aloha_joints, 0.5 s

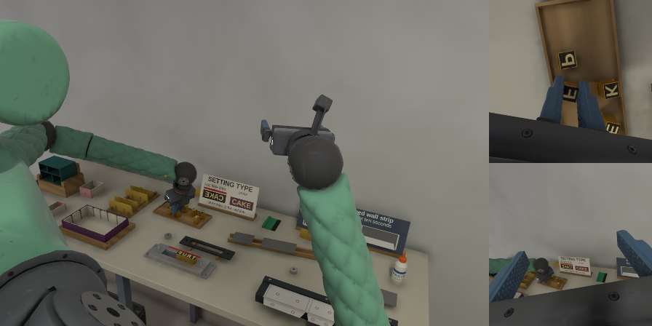R joints 45 25 -15 141 -126 72 22, 618 -66 592, 64 77 -7, 76 -64 -5, 110. L joints 68 67 -90 101 -119 83 -52, 712 549 35, 1 34 -94, 100 -4 0, 17. Torso joints 767. Camera 24 -533 859, 63 65 -43, 73 -68 4
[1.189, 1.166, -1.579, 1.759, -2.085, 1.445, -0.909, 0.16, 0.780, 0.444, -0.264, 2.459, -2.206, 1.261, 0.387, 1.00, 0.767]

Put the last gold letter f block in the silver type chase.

[1.217, 1.187, -1.557, 1.810, -2.070, 1.499, -0.893, 0.00, 0.780, 0.445, -0.263, 2.460, -2.205, 1.261, 0.388, 1.00, 0.767]
